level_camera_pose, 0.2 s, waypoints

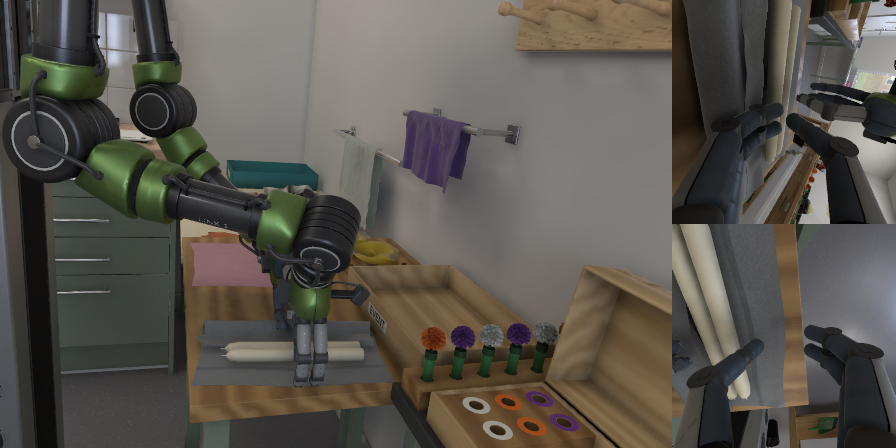R -6 419 690, 1 100 0, 23 0 -97, 44, tips 0 -31 146, 12 30 146, -12 30 147. L -34 409 808, 20 52 -83, 12 -85 -51, 2, tips 0 11 146, 12 -9 146, -12 -9 146. Camera 455, 3 28 96, 99 -10 0
R499605423501600500523500403044t500500500i500500500m500500500 L491602452520552417512415449002t500500500i500500500m500500500

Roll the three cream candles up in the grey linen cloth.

R499605422i500499500 L491603454520552417512414450006i500497501m500495501
